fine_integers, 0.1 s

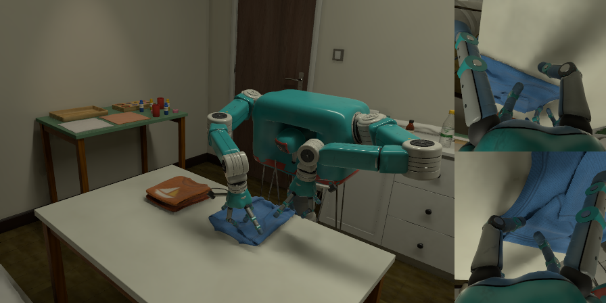R 484 59 48, -16 3 -99, -97 17 17, 21, tips 0 -18 122, 94 0 111, 0 17 121, -95 0 109. L 354 188 91, -3 -13 -99, 23 96 -14, 36, tips 0 24 123, 92 0 112, 0 -25 123, -96 0 109. Base. Camera 1294 719 655, -70 -63 -33, -68 73 3
48383,5856,4826,19437,-23205,-1937,2125,0,-1811,12162,9398,0,11062,0,1654,12111,-9547,0,10918,35413,18813,9110,-3686,-30937,2106,3605,0,2447,12288,9245,0,11184,0,-2498,12270,-9591,0,10889,0,0,0

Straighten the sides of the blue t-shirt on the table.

48387,6008,4186,19114,-23024,-2473,2383,0,-2111,12362,9612,0,10860,0,2054,12311,-9647,0,10818,35408,18808,9114,-3687,-30937,2110,3599,0,2518,12262,9647,0,10806,0,-2551,12269,-9584,0,10898,14,-4,7
